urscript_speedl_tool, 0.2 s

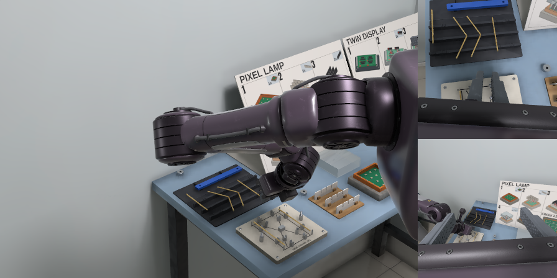R 428 529 1252, -81 37 46, 50 2 87, 110. L 143 922 1264, -27 81 52, 89 1 45, 13. Base. Camera 991, 0 51 86, 100 0 0

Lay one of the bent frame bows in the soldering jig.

speedl(in_tool([0.001, -0.004, -0.001, 0.00, 0.00, 0.00]), a=5) # right
rq_move(0) # right
speedl(in_tool([0.158, -0.134, 0.106, -0.38, -0.02, 0.47]), a=5) # left
rq_move(225) # left
set_base([0.000, 0.000, 0.00])
